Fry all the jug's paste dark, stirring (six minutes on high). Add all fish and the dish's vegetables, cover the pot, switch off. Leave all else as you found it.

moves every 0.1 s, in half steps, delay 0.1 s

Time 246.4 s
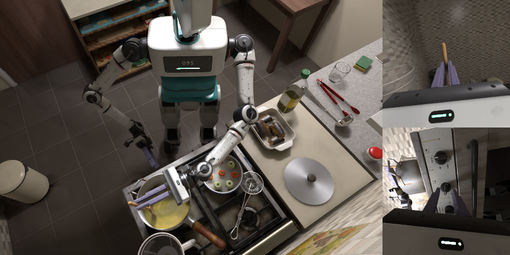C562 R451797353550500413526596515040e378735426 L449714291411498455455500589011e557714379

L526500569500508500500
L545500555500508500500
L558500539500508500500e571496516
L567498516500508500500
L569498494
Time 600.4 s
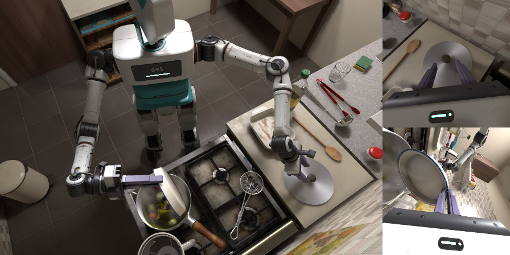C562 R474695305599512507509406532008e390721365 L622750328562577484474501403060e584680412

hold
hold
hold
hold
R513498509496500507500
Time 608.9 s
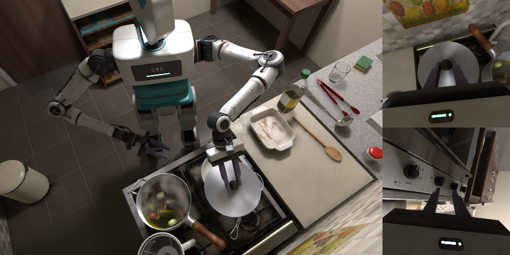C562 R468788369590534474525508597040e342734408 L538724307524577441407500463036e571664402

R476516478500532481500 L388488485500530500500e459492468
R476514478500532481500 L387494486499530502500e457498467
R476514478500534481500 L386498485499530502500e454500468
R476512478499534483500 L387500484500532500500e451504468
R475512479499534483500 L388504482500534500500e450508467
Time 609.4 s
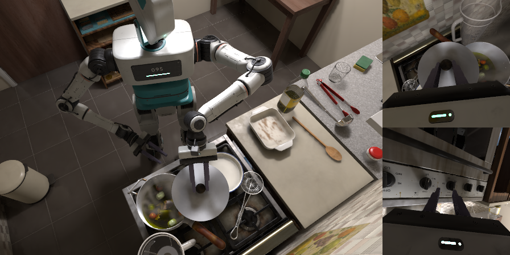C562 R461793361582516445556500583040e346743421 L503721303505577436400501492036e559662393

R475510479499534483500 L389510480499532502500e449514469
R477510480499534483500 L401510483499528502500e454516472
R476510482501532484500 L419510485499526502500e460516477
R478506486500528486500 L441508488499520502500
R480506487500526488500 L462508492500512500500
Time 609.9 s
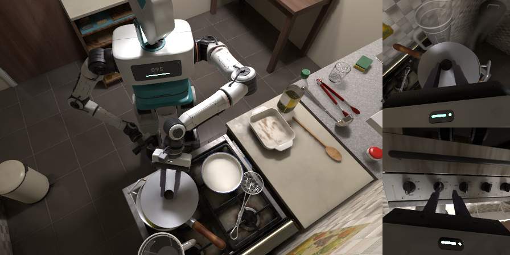C562 R455796356564505424576490564040e354752430 L477723299489577437402501519036e545665384

R488504490501520491500 L482502498498506499500
R492504495501512496500
R495500497499506497500 L502498501
R498500499
hold
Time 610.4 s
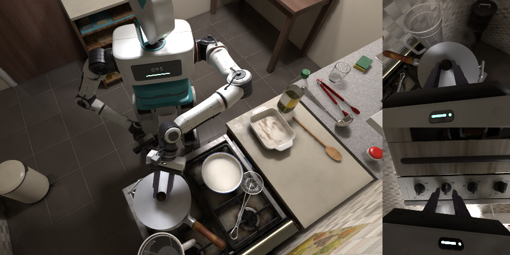C562 R451797354549500413586483549040e359756435 L470724297483577438404501527036e542667383

hold
L502508501
L503516502
L503522502
L502524504
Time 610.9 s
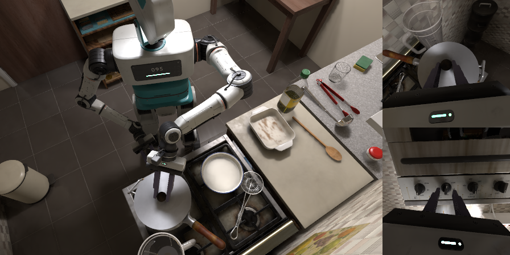C562 R451797354549500413586482548040e359756435 L470725298484577438404501527036e543667383

L501520503
L499514502
L500510500
L500508500
hold
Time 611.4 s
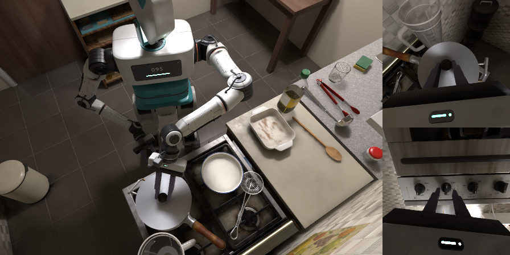C562 R451797354549500413586482549040e359756435 L471731298483577438404501527036e543670382

hold
hold
L500502500
L500504500
hold
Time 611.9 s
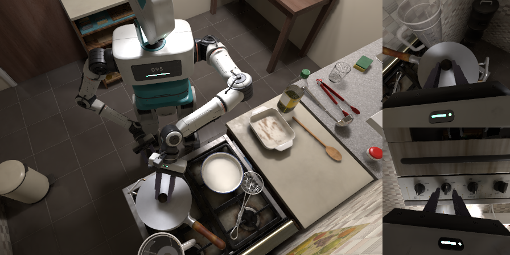C562 R451797354549500413586483549040e359756435 L471732298483577438404501527036e543670382

hold
R505500492 L500504500500500500524
R511500483
R511500479
R511500479
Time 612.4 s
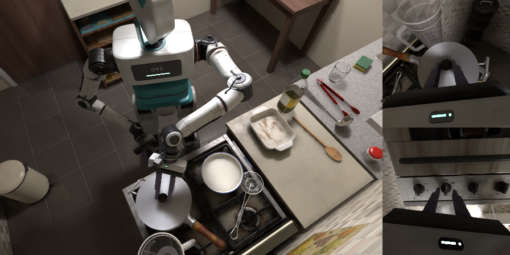C562 R452797352549500413586483549040e360757434 L471732298483577438404501527037e543670382

R510500480
R508500484500500500460
R506500487 L500498500
R505500492 L501496503
R503500495 L503488509
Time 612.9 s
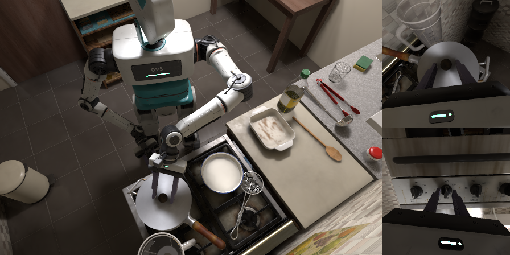C562 R455797347549499413586483549038e363758431 L471732298483577438404501527060e543670382

L505476518
L509464527
L510452535
L512440541
L514432545
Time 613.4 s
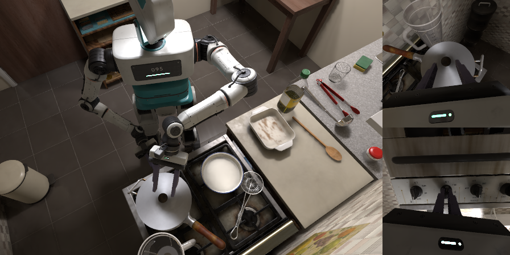C562 R455797347549499413586482549011e363758431 L472724304483576438404501527060e547666385

L513428546e523456531
L513428546e520456532
L511438538
L509454527
L505476515
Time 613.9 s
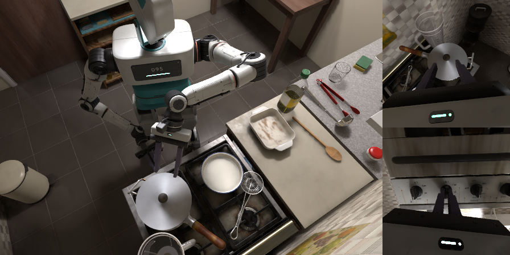C562 R455797347549499413586482549011e363758431 L476705316483576438404501527060e554655393

hold
L500500500
hold
R502500497501500498500
R502500497509500487500
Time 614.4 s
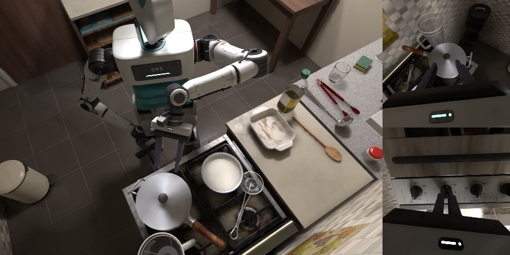C562 R455797347549499413586483549011e363758431 L476702318483577438404501527060e554654394

R502500497517500473500
R501500498526500457500
R501500498533498442500
R502500497536498437500
R502500497536498437500
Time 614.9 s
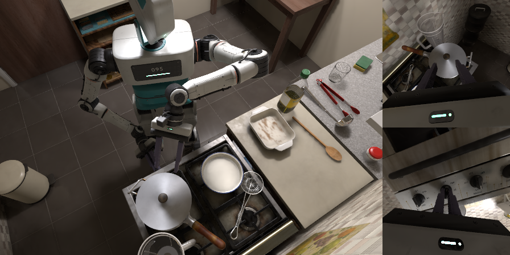C562 R455797347549500413575449543011e363758430 L476702318483577438404501527060e554654394

R502500497536498437500
R501500498537498436500
R499500497537498436500
R499500497536498437500
R501502496536498437500
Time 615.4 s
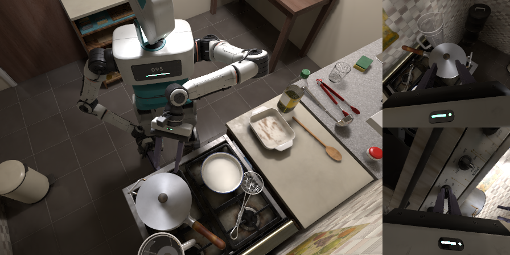C562 R455797347549500413530406517011e362757428 L476702318483577438404501527060e554654394

R501502496536498437500
R499502497536498437500
R499502497537498436500
R499502497537498436500
R499502497536498437500
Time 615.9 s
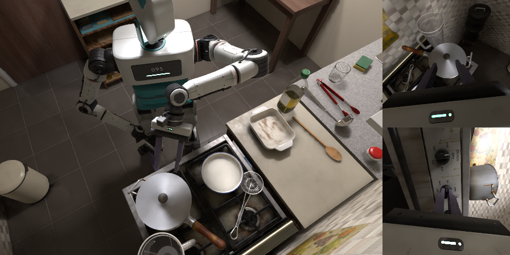C562 R455797347549500413473405485011e362757426 L476702318483577438404501527060e554654394

R501502496536498437500
R499504497537498436500
R501504498537498436500
R501504498536498437500
R501504498536498437500
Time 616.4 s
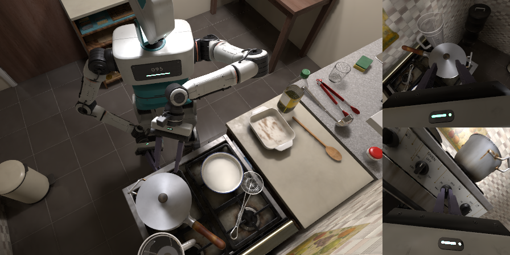C562 R455797347549500413430440461011e361756424 L476702318483577438404501527060e554654394

R501504498535498439500
R501504498528500449500
R501504498520500463500
R502504497510500480500
hold
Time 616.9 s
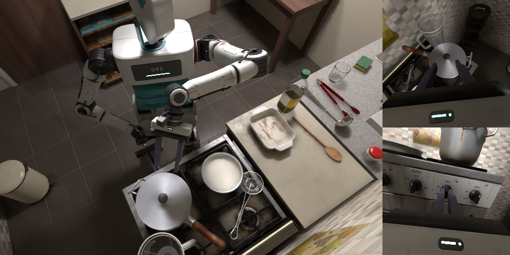C562 R455797347549500413413496451011e361756423 L476702318483577438404501527060e554654394

R501504498503500495500
hold
hold
R502504497503500495529
hold
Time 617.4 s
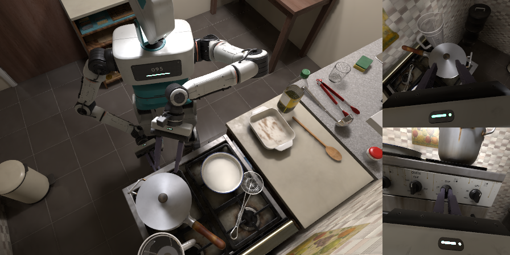C562 R455797347549500413413500451011e361756423 L476702318483577438404501527060e554654394

hold
hold
hold
hold
R499500504
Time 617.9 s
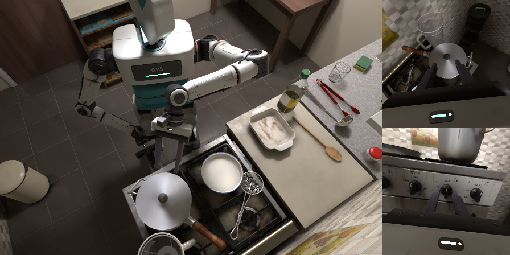C562 R455797346549501413413502451040e361756422 L476702318483577438404501527060e554654394

R493500515
R484500528
R476496541
R471492552
R474492543
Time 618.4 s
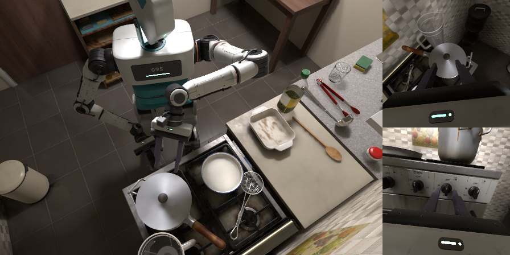C562 R452797352549501413413503451040e358755425 L476702318483577438404501527060e554654394

R487494520
hold
hold
hold
hold
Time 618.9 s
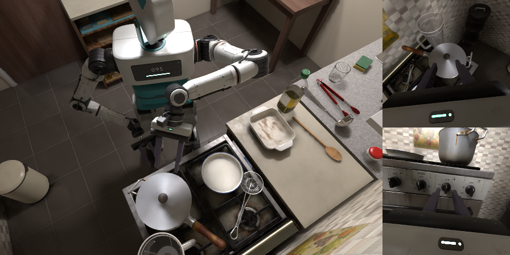C562 R449796358549501413413503451040e355753428 L476702318483577438404501527060e554654394

R490478501
R479456499
R475448498
R475446498
R474446500
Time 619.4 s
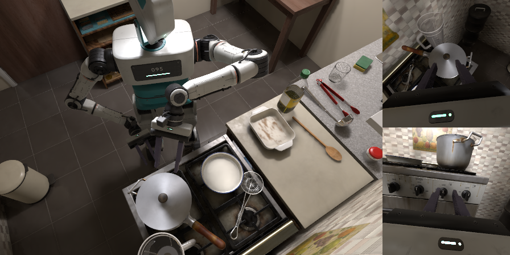C562 R446789357549501413413503451040e349748428 L476702318483577438404501527060e554654394

R477450499
R487470498
hold
R500498500498500499500
hold
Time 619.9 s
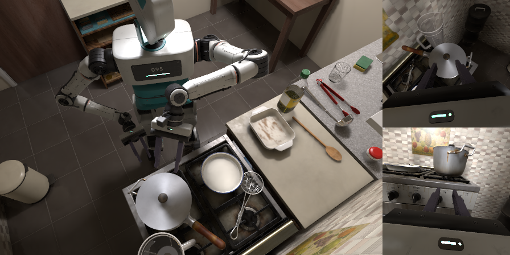C562 R440778357549501413413503451040e342741428 L476702318483577438404501527060e554654394

hold
hold
hold
hold
hold
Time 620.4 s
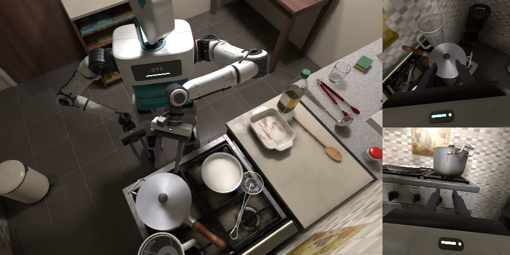C562 R440778357549500413413503451040e342742428 L476702318483577438404501527060e554654394

hold
hold
hold
hold
hold
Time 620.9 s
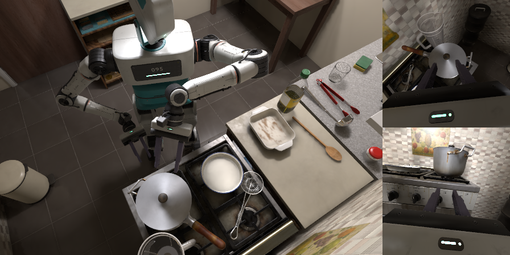C562 R440778357549500413413503451040e342742428 L476702318483577438404501527060e554654394

hold
hold
hold
hold
hold
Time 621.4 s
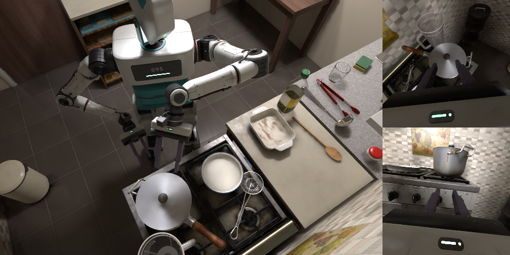C562 R440778357549500413413503451040e342742428 L476702318483577438404501527060e554654394

done
